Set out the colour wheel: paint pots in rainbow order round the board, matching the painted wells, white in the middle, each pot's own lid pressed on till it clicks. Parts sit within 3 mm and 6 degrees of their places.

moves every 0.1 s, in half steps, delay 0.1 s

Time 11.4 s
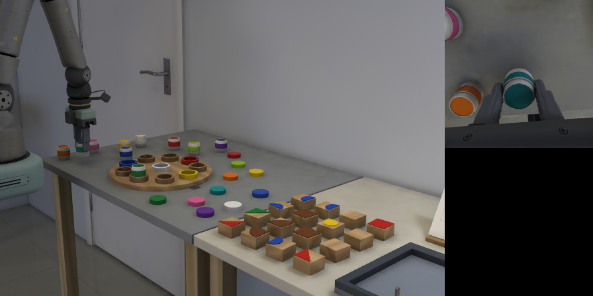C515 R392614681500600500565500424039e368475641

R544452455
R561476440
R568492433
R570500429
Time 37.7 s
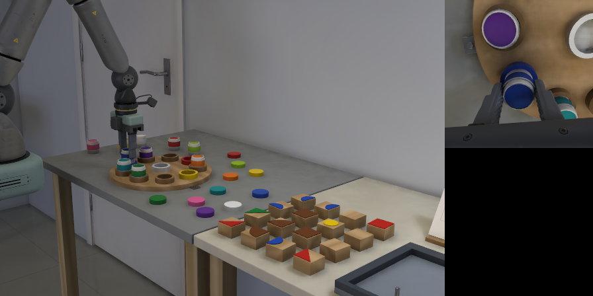C515 R430619661500600500565500424039e390482641

R500506500
hold
hold
R500500500500500500519
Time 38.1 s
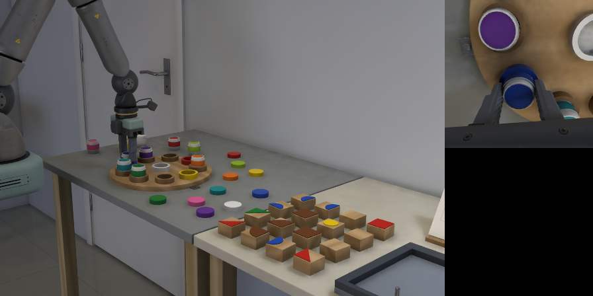C515 R430621661500600500565500424039e391483642

hold
hold
hold
R500490500
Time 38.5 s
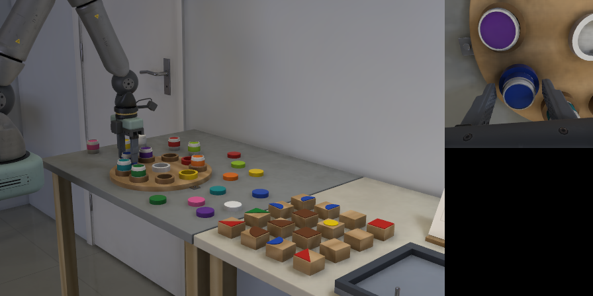C515 R430621661500600500565500424058e391483642

R500472500
R495458507
R486450518
R472460538
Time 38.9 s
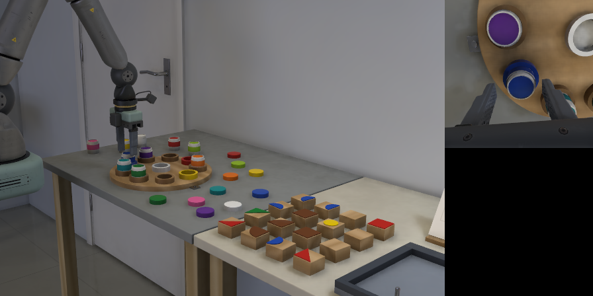C515 R428612663500600500565500424058e383479639

R455482564
R444496579
R440500584
R438500585
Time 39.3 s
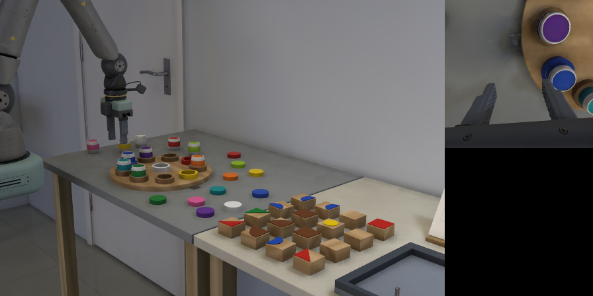C515 R417610679500600500565500424058e377478644

R438500585
R438500583
R440500584
R440506584
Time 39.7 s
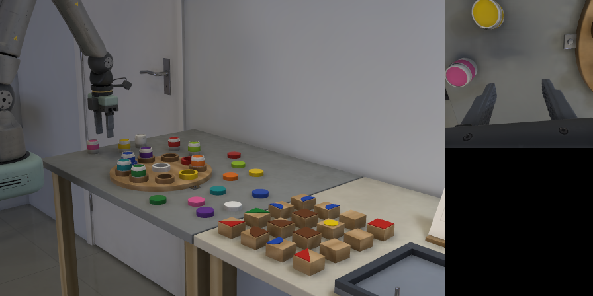C515 R403610697500600500565500424058e372479652

R442512578
R453518563
R469520544
R484516524
